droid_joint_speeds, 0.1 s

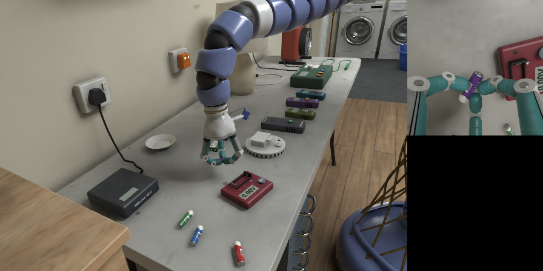R joints 27 23 -27 3 -13 -31 -51, 825 3 45, -6 4 -100, 23 97 2, 13, tips 0 -19 132, 8 7 132, -12 8 131. Torso joints 608. Camera 992 626 471, -17 -87 -46, -97 23 -9

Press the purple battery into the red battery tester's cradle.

[-0.01, 0.07, -0.08, -0.06, 0.13, 0.04, -0.51, 1.00, 0.000, 0.000, 0.000, 0.000, 0.000, 0.000, 0.000, 0.000, 0.000, 0.000]
